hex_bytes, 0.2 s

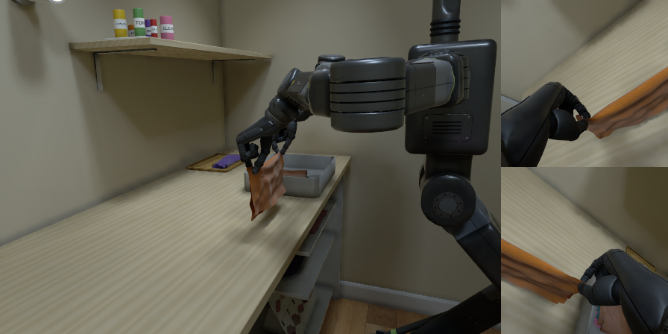R 95 218 1085, -6 100 -4, -92 -4 38, 0, tips 16 49 122, 16 63 124, 7 45 62, -10 43 56, -22 42 51. L 8 216 863, -2 100 7, 93 4 -38, 0, tips 8 -46 122, 17 -57 125, 6 -45 63, -10 -43 56, -22 -41 51. Base. Camera 1191, 0 24 97, 100 2 0

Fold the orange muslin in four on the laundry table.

80574B7BE7F07FF800FE78008008008008008008008008008008008008008008008018B47C781F803800FFF800800800800800800800800800800800800800800800800800800
